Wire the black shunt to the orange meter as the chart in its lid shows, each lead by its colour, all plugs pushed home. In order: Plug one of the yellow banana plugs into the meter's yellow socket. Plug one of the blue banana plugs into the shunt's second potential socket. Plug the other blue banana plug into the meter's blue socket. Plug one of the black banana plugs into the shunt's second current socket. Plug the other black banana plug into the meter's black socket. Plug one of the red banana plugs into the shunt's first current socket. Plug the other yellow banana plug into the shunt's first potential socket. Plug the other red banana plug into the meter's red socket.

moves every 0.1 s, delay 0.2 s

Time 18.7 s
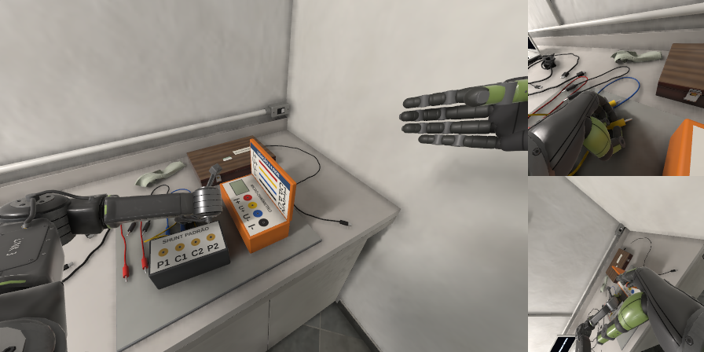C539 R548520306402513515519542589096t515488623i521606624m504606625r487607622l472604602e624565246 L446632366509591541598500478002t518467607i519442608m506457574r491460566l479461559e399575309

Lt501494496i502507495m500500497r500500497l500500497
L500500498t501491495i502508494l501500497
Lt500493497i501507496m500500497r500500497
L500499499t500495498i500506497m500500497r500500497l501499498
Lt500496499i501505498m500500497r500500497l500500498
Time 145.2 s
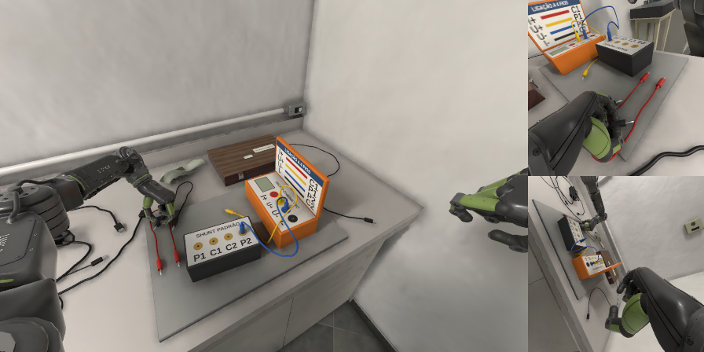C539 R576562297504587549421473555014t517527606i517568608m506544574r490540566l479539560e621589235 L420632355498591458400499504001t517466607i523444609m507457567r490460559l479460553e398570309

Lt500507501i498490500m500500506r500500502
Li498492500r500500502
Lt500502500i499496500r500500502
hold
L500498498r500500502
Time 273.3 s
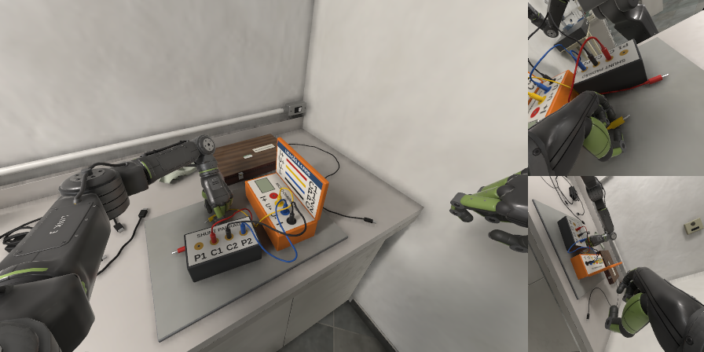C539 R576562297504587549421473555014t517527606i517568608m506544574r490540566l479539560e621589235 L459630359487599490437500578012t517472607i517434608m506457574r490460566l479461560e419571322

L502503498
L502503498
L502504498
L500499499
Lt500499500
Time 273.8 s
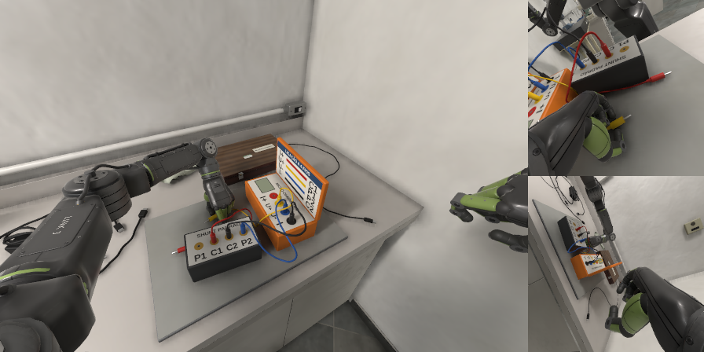C539 R576562297504587549421473555014t517527606i517568608m506544574r490540566l479539560e621589235 L461632359487599490437500578012t517472607i517435608m506457574r490460566l479461560e420572322

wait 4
Li500499500
hold
Lt500495500i500505500
hold
L499500499
Li501505500
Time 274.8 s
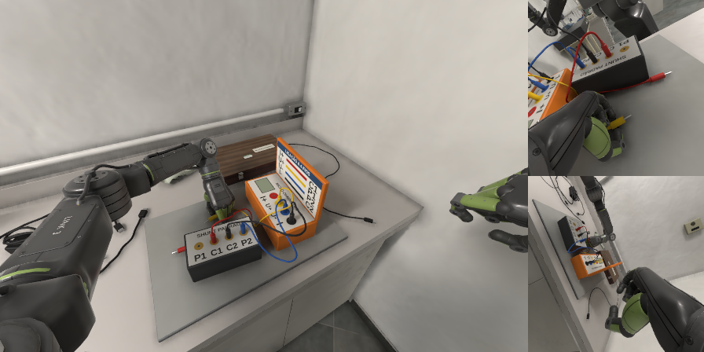C539 R576562297504587549421473555014t517527606i517568608m506544574r490540566l479539560e621589235 L461632359488599490437500578010t517471606i517435608m506457574r490460566l479461560e420572322

Li501505500
Lt501498500i501505500
Lt501501500i500501500
Lt500498498i500503498m500500499r500500499l500500499
Lt501494496i501506496m500500497r500500497l500500497
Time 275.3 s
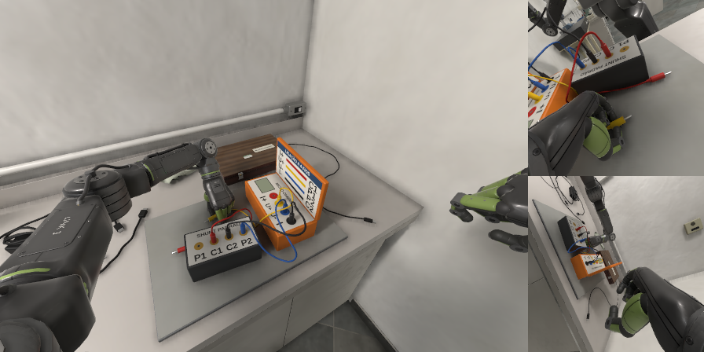C539 R576562297504587549421473555014t517527606i517568608m506544574r490540566l479539560e621589236 L461632359488599490437500578003t517467607i519442608m506457574r490460566l479461560e420572322

Lt501492495i502508495
L500499499t501493497m500500497r500500497l501500497
Lt500492497i501508496m500500497r500500497l501499498
Lm500500497l501499498
Lt500495499i500506498m500500497r500500497l500500498
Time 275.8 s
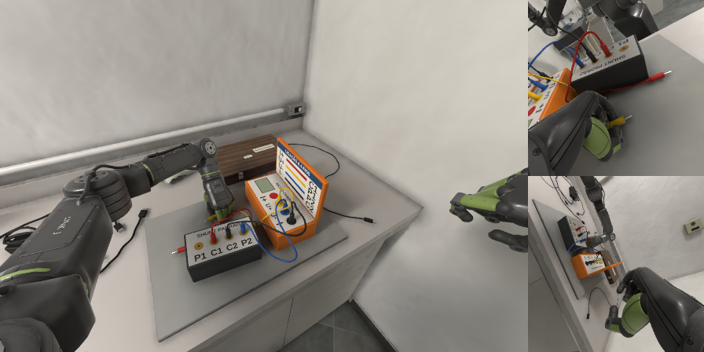C539 R576562297504587549421473555014t517527606i517568608m506544574r490540566l479539560e621589235 L460632359487599490437500578001t518465605i520443607m506456571r490460563l479461557e420572322

Lt501498499i501503499m500500497l500500498
L500498499t501498499m500500497r500499497l500500498
L499495498500496500500t501499499r499499499
L498492497500491500500t500499500i500503499m500499499r499498500l500499499
L495494496499482501500i500502499m500500501l500500501
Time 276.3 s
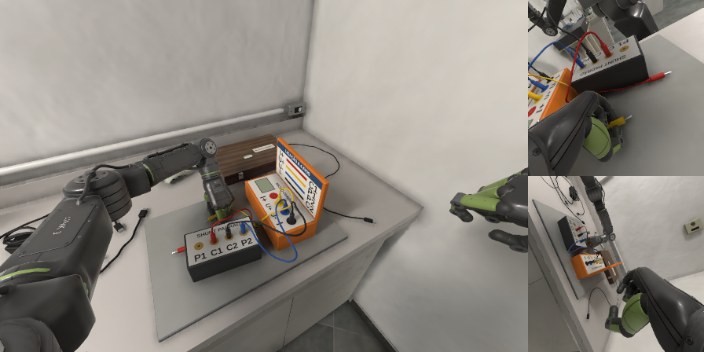C539 R576562297504587549421473555014t517527606i517568608m506544574r490540566l479539560e621589235 L461632359487599490437500578001t518465606i519442608m507456566r491460559l479460553e420572322

L494498494496473503500t500499500m500500502r500499501
L494501494488472507500r500500501
L496502495482477510500r500500501l500500501
L498504497486486508500
L500506498493494504500
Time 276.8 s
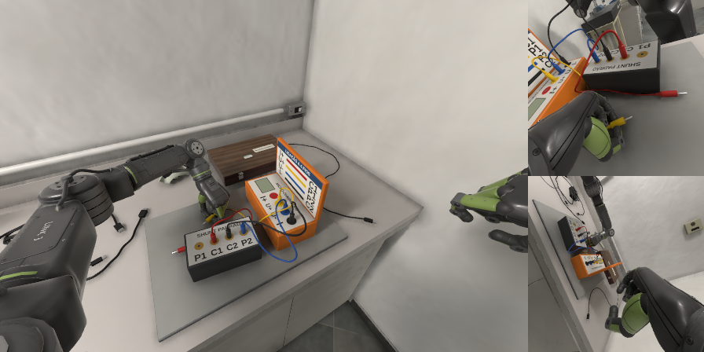C539 R576562297504587549421473555014t517527606i517568608m506544574r490540566l479539560e621589236 L458630357487596476413501550002t517466606i519442608m507456567r490458559l478460554e413572319

hold
L500501498500500501500
hold
hold
hold
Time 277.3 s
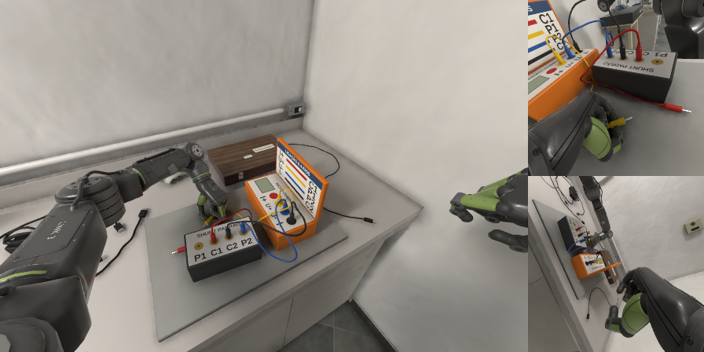C539 R576562297504587549421473555014t517527606i517568608m506544574r490540566l479539560e621589236 L457632356484591461407500538002t518466606i519442607m507456567r490458560l478459554e416574320

L499500498t501495498i501506498m500500501
L499493498501500499500t501489495i502511495
L499484498503500498500t502484491i503515491m500500499r500500498l501500499e490490498
L499472497511498493500m500500497l501499498
L498464494519496488500t502483491i502515490r500499497
L497463491523496484500m500500497l500499498
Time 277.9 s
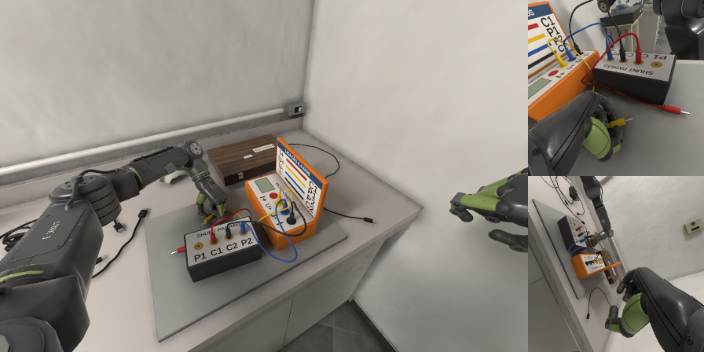C539 R576562297504587549421473555014t517527606i517568608m506544574r490540566l479539560e621589235 L457629355485592463407500538000t517465606i520444607m507456568r490458560l478460554e414572319

L497465489524497482500m500499498
L498468488524499482500
L498469487524501482500
L499470485525502482500
L499472482525503482500
